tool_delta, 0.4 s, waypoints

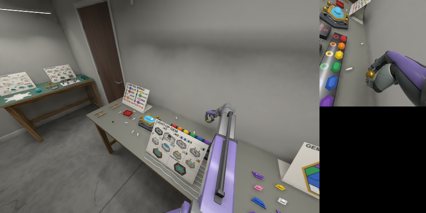R 425 641 700, 0 100 0, -38 0 93, 18, tips 15 30 121, 24 63 123, 6 63 123, -8 29 64, -17 31 56. Base. Camera 1704, 0 57 82, 100 0 0

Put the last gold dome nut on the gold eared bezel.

R501500500500500500485t501511497i499493498m501496498r500500498l501500501 B551564499
